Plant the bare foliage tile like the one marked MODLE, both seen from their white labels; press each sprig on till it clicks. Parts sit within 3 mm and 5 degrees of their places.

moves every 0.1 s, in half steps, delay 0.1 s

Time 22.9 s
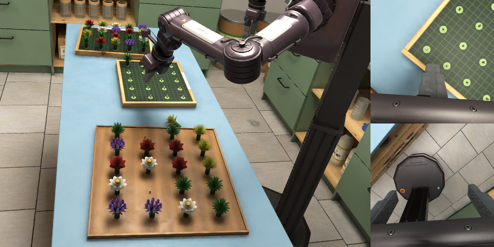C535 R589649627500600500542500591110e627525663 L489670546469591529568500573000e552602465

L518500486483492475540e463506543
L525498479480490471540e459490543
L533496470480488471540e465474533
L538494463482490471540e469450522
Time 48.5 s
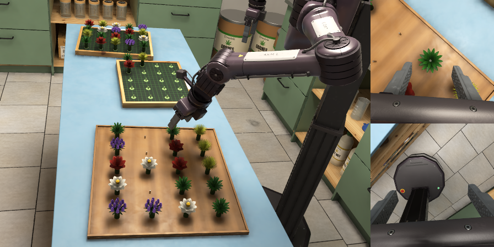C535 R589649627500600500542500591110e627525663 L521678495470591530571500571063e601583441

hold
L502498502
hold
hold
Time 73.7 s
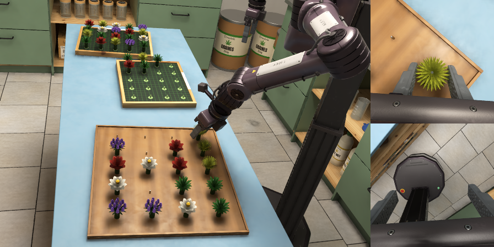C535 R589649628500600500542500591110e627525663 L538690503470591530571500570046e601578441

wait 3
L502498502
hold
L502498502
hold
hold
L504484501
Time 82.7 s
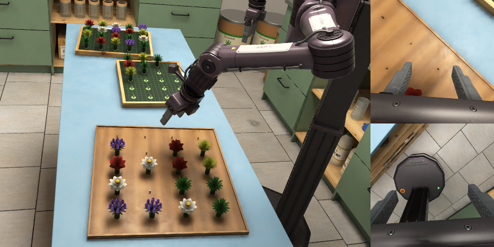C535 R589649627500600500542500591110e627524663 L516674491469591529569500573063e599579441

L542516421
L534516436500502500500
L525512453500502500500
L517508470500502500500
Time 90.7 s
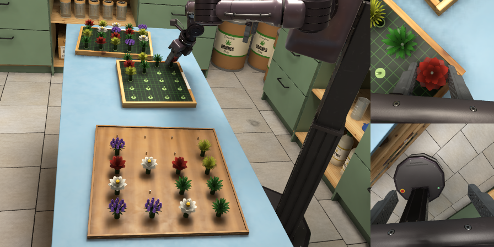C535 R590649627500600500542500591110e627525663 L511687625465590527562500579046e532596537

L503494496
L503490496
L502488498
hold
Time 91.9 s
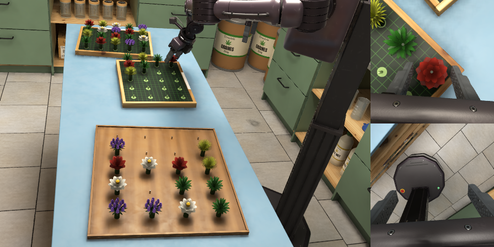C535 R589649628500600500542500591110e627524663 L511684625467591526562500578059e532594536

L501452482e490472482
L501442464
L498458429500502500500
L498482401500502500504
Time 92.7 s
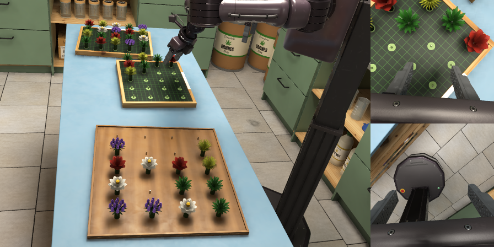C535 R589649628500600500542500591110e627524663 L510673592467591527564500577063e529586502

L500500393500502500500e530492395
L500500391
L498500391498502500500
L498500391
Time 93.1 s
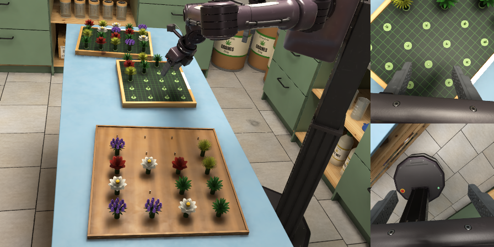C535 R589649628500600500542500591110e627524663 L509673567468591527565500576063e538584478

L498500393500502500500
L498500393
L498498393500502500500
L500498393
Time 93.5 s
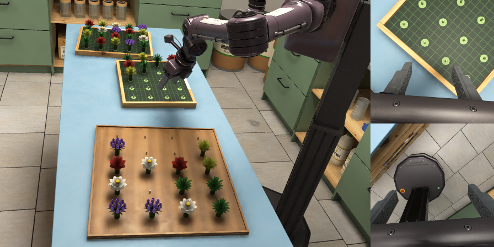C535 R589649627500600500542500591110e627524663 L508673543468591528566500575063e556583458

L500500393500502500500
L498500393
L497498394500502500500
Re498500500 L499498395e573500470
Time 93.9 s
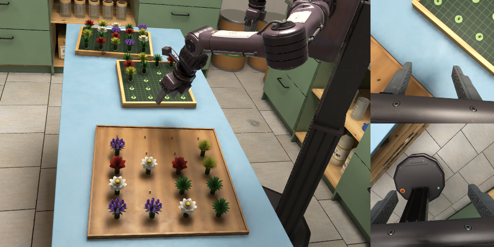C535 R589649627500600500542500591110e627524663 L507673519469590529567500574063e575581447

L498498393498502500500
L497498394
L500500393500502500500
L500498393500502500500
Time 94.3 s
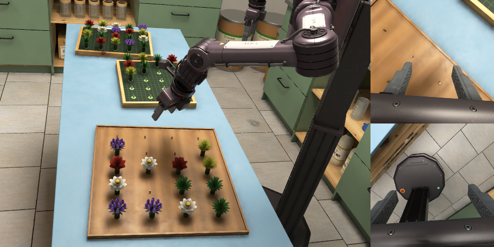C535 R589649627500600500542500591110e627524663 L506674494469591529568500573063e589581443

L498498393500502500500e531500494
L497500394500502500500
L499506395
L499510397498502500500
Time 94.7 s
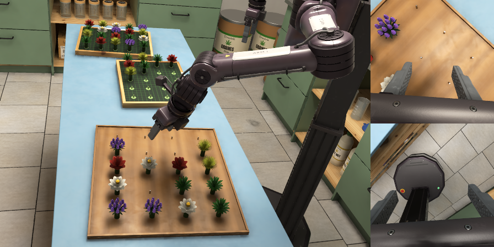C535 R589649627500600500542500591110e627525663 L505674470470591530569500572063e595580442

L499514409
L499516423500502502500
L500514445
L501508466500502500500
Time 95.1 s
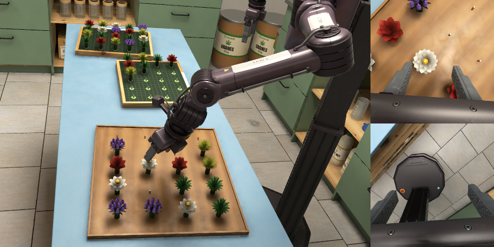C535 R589649627500600500542500591110e627525663 L505678453470590530571500571063e592579442

L502502484
L503498496
hold
hold
hold
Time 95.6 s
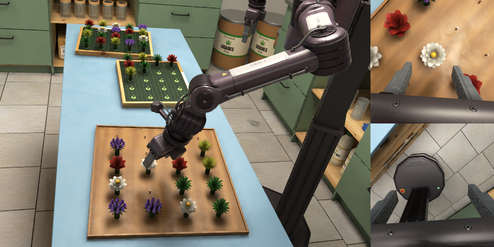C535 R589649627500600500542500591110e627525663 L505678450470591530571500570063e591579442

hold
L503498505
hold
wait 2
L495510509
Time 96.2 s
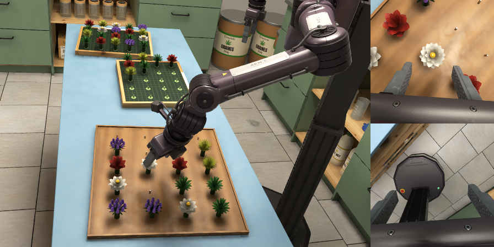C535 R589649628500600500542500591110e627525663 L505678451470591530571500570063e591579442

L485524518
L480536523
L481544521
L488536514
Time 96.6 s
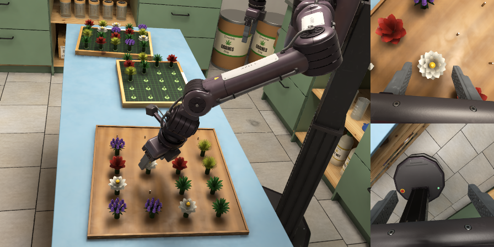C535 R589649628500600500542500591110e627525663 L500687455471591530571500570063e584580444

L497522508
L503508505
hold
hold
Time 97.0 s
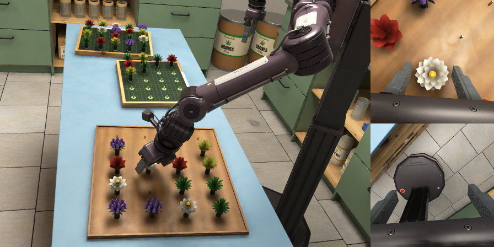C535 R589649627500600500542500591110e627525663 L500690456470591530571500570063e582581444

L502498500498500500470
hold
hold
hold
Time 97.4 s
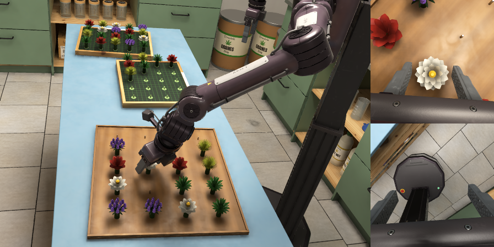C535 R589649628500600500542500591110e627525663 L500690456471591530571500570058e582581444

hold
hold
hold
hold
L502480502
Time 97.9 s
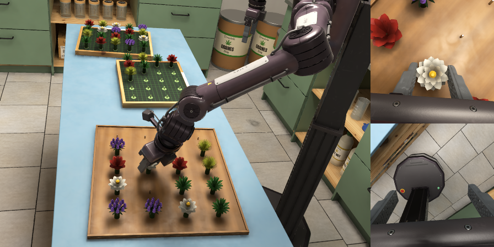C535 R589649627500600500542500591110e627525663 L500690456471591530571500570046e582581444

L502458502e519502495
L503432507e533504493
L503416519502500500500e533498493
L503428551
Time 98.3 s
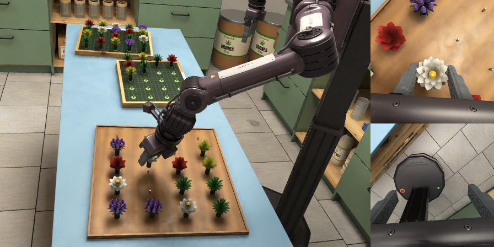C535 R589649627500600500542500591110e627525663 L499679457470591530571500570046e589581443

L502450585500498500500
L501474605
L502492609500498500500
L502500611500498500500
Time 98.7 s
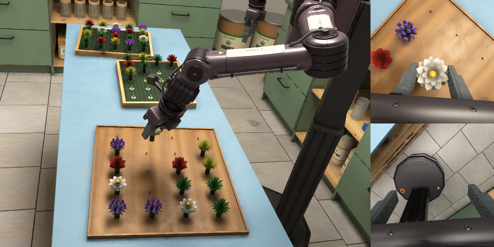C535 R589649628500600500542500591110e627525663 L500670476470591529570500571046e589581443

L504500612500498500500
L504498612502498500500
L502498611502498500500
L502498611500498500500
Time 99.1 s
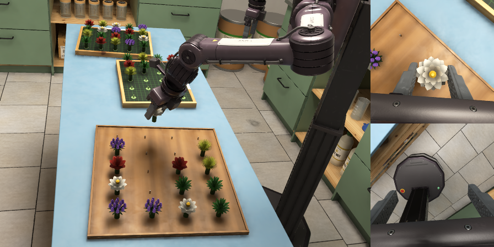C535 R589649627500600500542500591110e627524663 L499670501469591529569500573046e579581445

L504498612500498500500
L504498610500498500500
L502498609500498502500
L502498609500498502500e418504551
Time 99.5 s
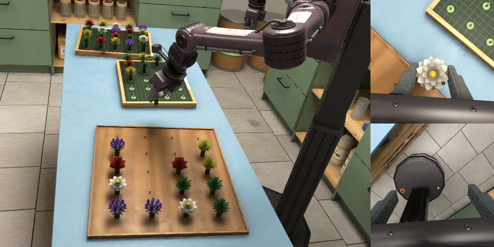C535 R589649628500600500542500591110e627524663 L499670526469591528567500574046e563582453

L504498612500498500500e416502564
L502496611500498500500e417500571
L504498612500498500500e422502579
L502498611500496500500e427504586
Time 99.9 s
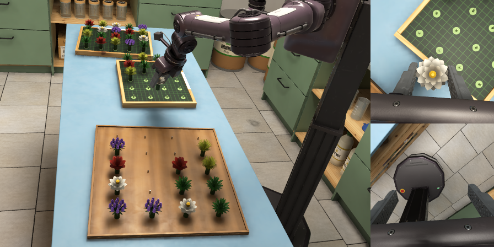C535 R589649628500600500542500591110e627524663 L499670551469591528566500575046e545583468

L504498610e434502593
L504496610502498502500e445504597
L504496610e455508602
L504496610500498500500e460506607
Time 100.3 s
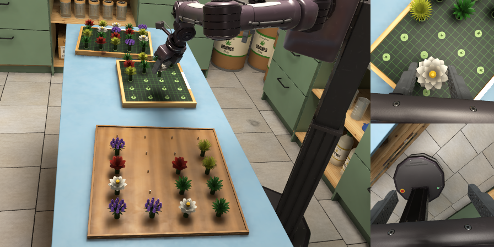C535 R589650628500600500542500591110e627525663 L499671575468591527564500576046e533584489

L502498607500498500500e470506609
L502498597500498500500
L502498581500498500500
L503498559502496502500
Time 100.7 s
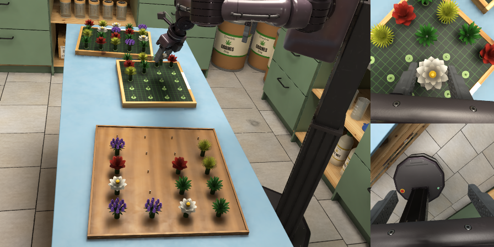C535 R589650628500600500542500591110e627524663 L499670598468591526563500577046e528585511

L503498537
L502498514
hold
hold
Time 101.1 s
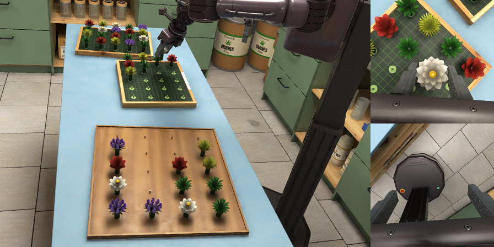C535 R589649628500600500542500591110e627524663 L500671606466590526562500579046e528586516

hold
hold
hold
hold
hold
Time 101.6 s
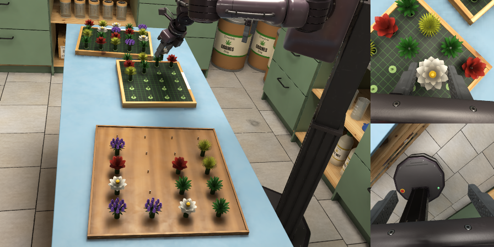C535 R589649628500600500542500591110e627524663 L499671605466590526562500578046e528586516

L501498496
hold
hold
hold
L500526502
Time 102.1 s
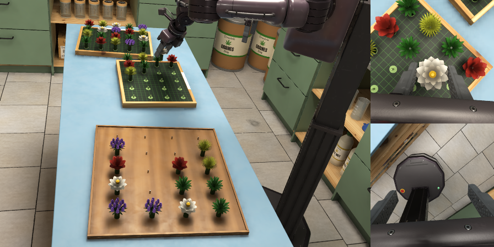C535 R589649628500600500542500591110e627524663 L499671605466590526562500578046e528586515

L497552504
L499554504500500500500e503522521
L500544500
L502536498
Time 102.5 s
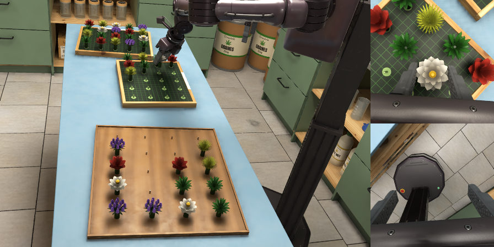C535 R589649628500600500542500591110e627524663 L498682606467591526562500579046e529591518

L503530496
L502526498
L502530500
L502528498
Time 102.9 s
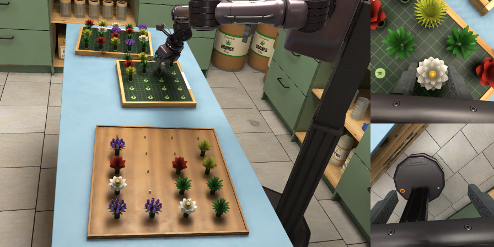C535 R589649628500600500542500591110e627524663 L499687606466590527562500579046e529594519

L502534498
L502536498
L502534498
L502514498
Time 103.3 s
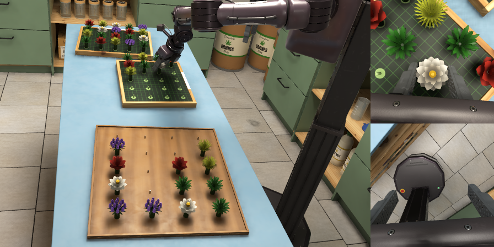C535 R590649627500600500542500591110e626525663 L499687606465590527562500579046e529594519

L502494498
L502490498
hold
L502488500
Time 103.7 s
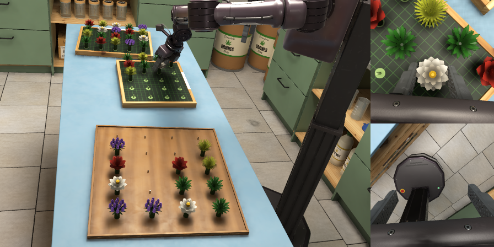C535 R589650628500600500542500591110e627524663 L499687606467591526562500578046e529594518

hold
L502488500500500500513
hold
hold
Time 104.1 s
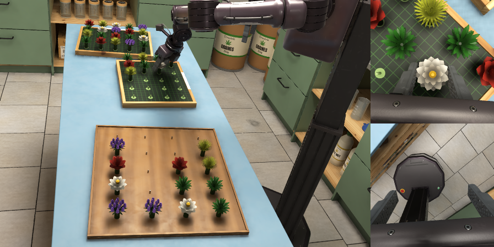C535 R589649628500600500542500591110e627524663 L498686606467590526562500579051e529594519

hold
L505500497
L502490498e499492508
L503474496e497482504
